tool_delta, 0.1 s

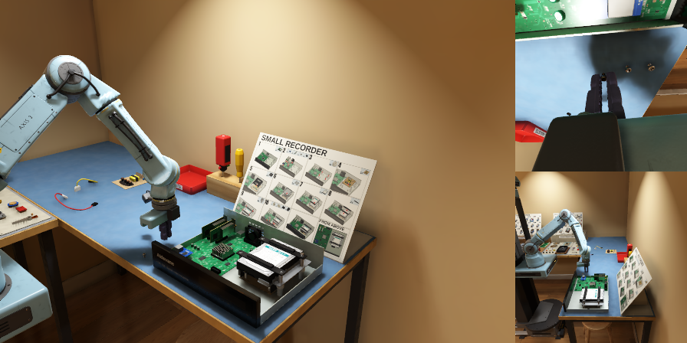R -253 611 1049, 1 100 0, -52 0 -85, 8. Base. Camera 656, 1 37 93, 100 -2 0

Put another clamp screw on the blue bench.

R493502519500500500492 B500500500
